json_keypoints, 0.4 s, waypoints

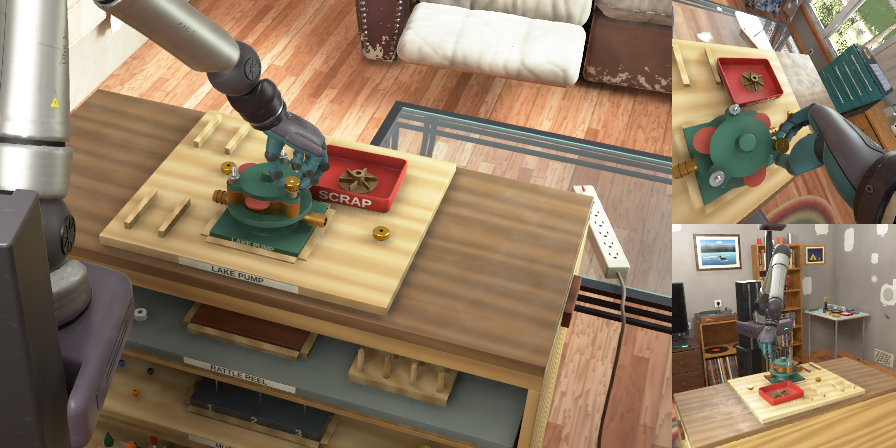R 471 -271 133, -3 10 -99, 41 -91 -10, 19, tips 14 30 124, 24 62 125, 7 65 125, -10 43 56, -22 41 51. Camera -941 -430 1107, 80 5 -60, 9 -100 3
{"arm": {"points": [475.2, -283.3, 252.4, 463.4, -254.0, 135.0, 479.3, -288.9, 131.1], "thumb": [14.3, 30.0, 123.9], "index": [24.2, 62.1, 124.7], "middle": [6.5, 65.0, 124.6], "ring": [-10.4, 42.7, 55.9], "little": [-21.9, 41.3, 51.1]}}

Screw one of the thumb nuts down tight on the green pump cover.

{"arm": {"points": [463.7, -281.5, 252.8, 476.4, -261.8, 134.5, 463.5, -281.8, 132.2], "thumb": [16.0, 45.9, 118.5], "index": [22.7, 55.1, 122.6], "middle": [6.2, 59.1, 122.6], "ring": [-10.6, 43.0, 55.6], "little": [-21.1, 40.5, 51.7]}}
